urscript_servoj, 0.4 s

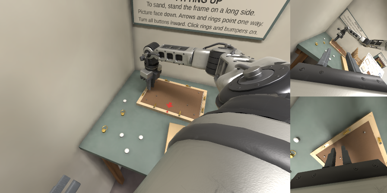R joints 44 64 -53 72 -106 79 6, 443 -482 55, 0 0 -100, -3 -100 0, 19. L joints -29 9 -7 124 92 -58 -52, 283 18 151, 36 -93 0, -78 -30 55, 49. Torso joints 485. Base. Head -47 46. Camera 95 -59 539, 47 -51 -72, -73 -68 0
servoj([0.7753, 1.1137, -0.9280, 1.2646, -1.8491, 1.3853, 0.0988]) # right
rq_move(211) # right
servoj([-0.5024, 0.1608, -0.1279, 2.1640, 1.6030, -1.0134, -0.9034]) # left
rq_move(142) # left
set_torso([0.485])
set_base([0.000, 0.000, 0.0000])
set_head([-0.8255, 0.8012])

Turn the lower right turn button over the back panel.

servoj([0.8671, 0.9593, -0.8781, 0.9509, -1.9329, 1.4118, 0.8792]) # right
servoj([-0.5027, 0.1609, -0.1279, 2.1638, 1.6039, -1.0138, -0.9044]) # left
set_base([0.000, 0.000, -0.0001])
